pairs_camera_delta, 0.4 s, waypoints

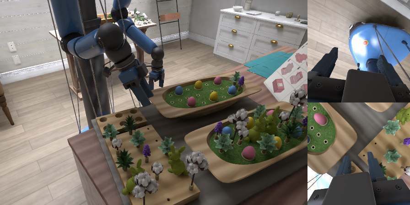R -22 -14 688, 46 78 43, -17 55 -82, 40. L 16 -87 1290, -2 82 57, -59 45 -68, 94. Base. Camera 1339, 2 -82 -57

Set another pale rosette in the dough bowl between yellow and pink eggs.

R: position x=-109 y=+57 z=-44 rotation rx=-0.1 ry=-0.3 rz=-1.3 | L: position x=+0 y=+0 z=+0 | base forward=+0 left=+0 turn_left=+0.0
